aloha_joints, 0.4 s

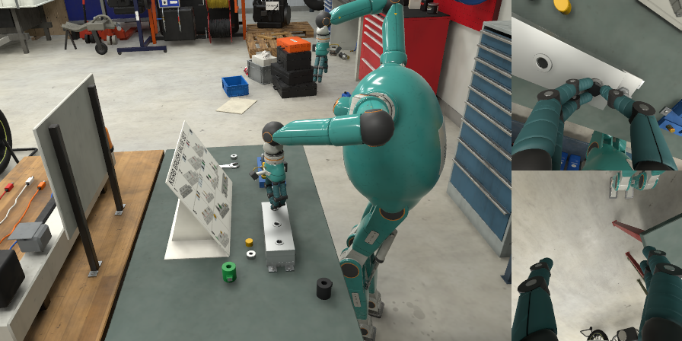R joints 6 140 18 117 -41 76 123, 324 -298 257, 0 0 -100, 0 100 0, 126, tips 0 -75 146, 12 74 147, -12 74 147. L joints 102 127 -107 124 -84 75 -28, 256 506 83, 1 3 -100, 74 -68 -1, 10, tips 0 13 145, 12 -13 146, -12 -13 146. Torso joints 477. Base. Camera -147 1553 830, 35 -80 -49, -92 -38 -4
[1.787, 2.218, -1.860, 2.165, -1.457, 1.303, -0.488, 0.08, 0.000, 0.013, 0.145, 0.012, -0.013, 0.146, -0.012, -0.013, 0.146, 0.100, 2.448, 0.308, 2.050, -0.711, 1.324, 2.146, 1.00, 0.000, -0.075, 0.146, 0.012, 0.074, 0.147, -0.012, 0.074, 0.147, 0.477, 0.000, 0.000, 0.000]

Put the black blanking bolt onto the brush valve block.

[1.825, 2.247, -1.888, 2.174, -1.459, 1.298, -1.449, 0.00, 0.000, 0.004, 0.142, 0.012, -0.007, 0.144, -0.012, -0.006, 0.143, 0.106, 2.447, 0.307, 2.050, -0.711, 1.327, 2.147, 1.00, 0.000, -0.075, 0.146, 0.012, 0.074, 0.147, -0.012, 0.074, 0.147, 0.476, 0.000, 0.000, 0.000]
